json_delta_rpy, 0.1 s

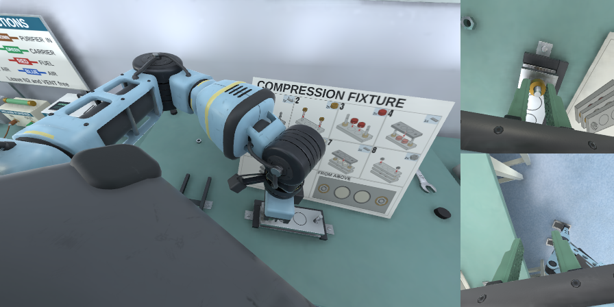R 340 -371 171, 1 -1 -100, -87 -49 -1, 41. L 372 79 62, 0 0 -100, 87 48 0, 21. Base. Head 39 50. Camera 180 48 471, 50 40 -76, 62 -78 0

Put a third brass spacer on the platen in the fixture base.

{"left": {"position": {"x": 0.0, "y": 0.0, "z": -2.1}, "grip": 0.00}}
